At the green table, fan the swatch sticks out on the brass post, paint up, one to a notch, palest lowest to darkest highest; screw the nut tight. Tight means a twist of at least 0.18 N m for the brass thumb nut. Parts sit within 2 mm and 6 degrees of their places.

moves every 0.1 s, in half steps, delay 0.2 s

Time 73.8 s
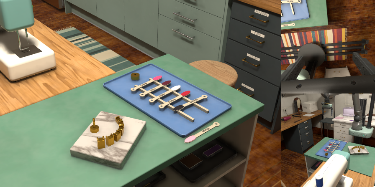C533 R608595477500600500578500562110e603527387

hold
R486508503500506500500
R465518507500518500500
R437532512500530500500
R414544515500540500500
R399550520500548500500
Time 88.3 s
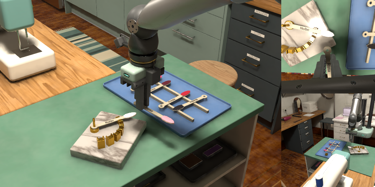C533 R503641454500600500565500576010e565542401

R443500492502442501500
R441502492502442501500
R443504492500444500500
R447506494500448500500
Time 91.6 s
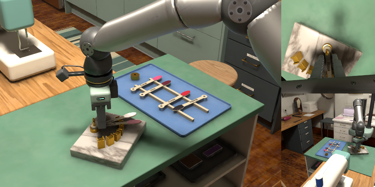C533 R478652451500600500484500599018e551557410

R542474601500472500500
R545494608500470500500
R547502614500468500500
R548502612500468500500
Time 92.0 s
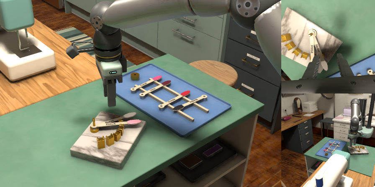C533 R484642466500600500469500595040e556558416

R546500611500468500500
R545502608500470500500
R540510594502474501500
R532520575502478501500
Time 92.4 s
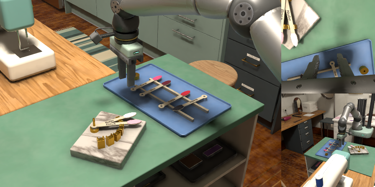C533 R495642491500600500447500585040e559569429

R518530546500486500500
R508538523
R501524507
R499508502
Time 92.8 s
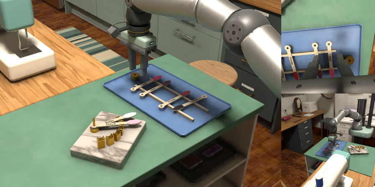C533 R502647508500600499434500575040e559583438

hold
hold
R500520500500498500481
R500538500
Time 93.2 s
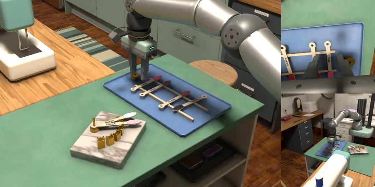C533 R502650508500600500434500575040e559585438

R500540500
R500530500
R500524500
R499518502
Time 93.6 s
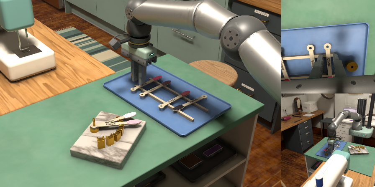C533 R502656508500600500433500574021e559586439

R499508502
R500502500
hold
hold
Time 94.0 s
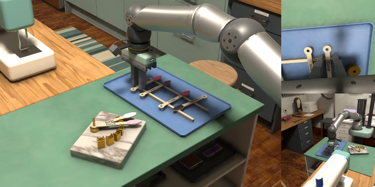C533 R502660509500600500433500574021e559588440

R500500500500500500479
hold
hold
hold
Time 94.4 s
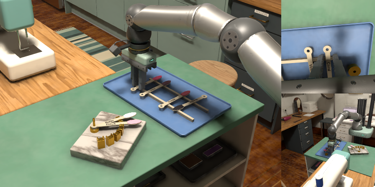C533 R502660509500600500433500574010e559587440

R500496500
R500476500
R499452497500502500500
R493428484500508500500
R486418464500516500500
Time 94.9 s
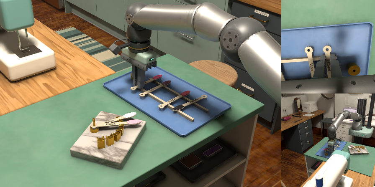C533 R502658509500600500433500574010e559587439

R475438434501528498500
R463470408501540498500
R458492395500546500500
R459498393499548502500
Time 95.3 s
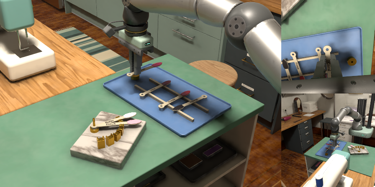C533 R499642500500600500443500582010e559575433

R458500395498548499500
R458500395498546499500
R458500395500546500500
R461498398500546500500
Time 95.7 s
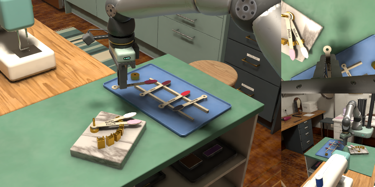C533 R489641477500600500476500597010e557561421

R465504415498538499500
R474508436498528499500
R484516459500518500500
R492522477500510500500
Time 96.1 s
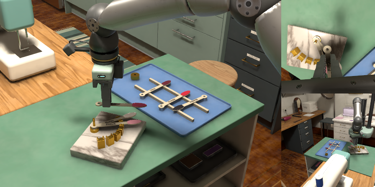C533 R481642455500600500509500600010e553554409

R496516490
R499506497499502502500
R500498500
R500498500500500500500
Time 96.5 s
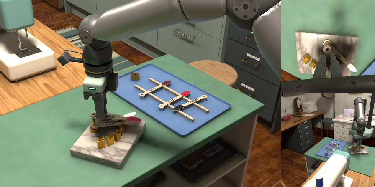C533 R478646449501600500519500598010e551554406

R500500500
R500506500
R501510503
R499510502
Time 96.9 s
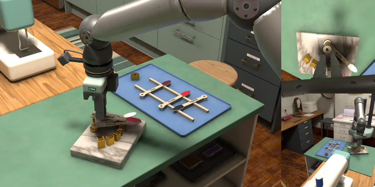C533 R478645449500600500519500598010e551554406

R500508500
R500510500
R500512500
R500516500
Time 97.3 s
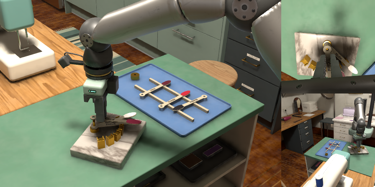C533 R478647449500600500519500598010e551554407

R500520500
R500520500
R500516500
R500508500
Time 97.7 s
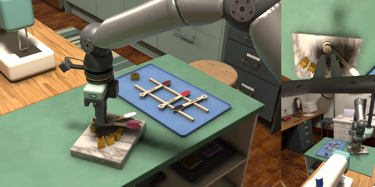C533 R478651449500600500519500598010e550556407

hold
hold
R500500500500500500510
R500500500500500500508
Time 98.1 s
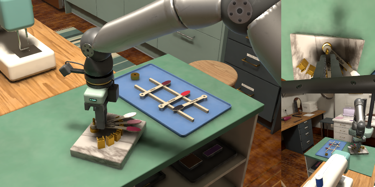C533 R478653449500600500519500598010e549556408

hold
hold
R500496500
R502478501
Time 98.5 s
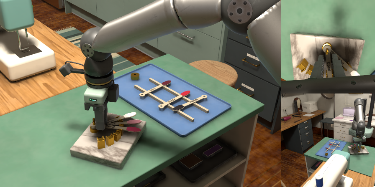C533 R478653449500600500519500598018e549556408

R509458506500494500522
R535452527500480500500
R562460550500464500500
R579476566500454500500
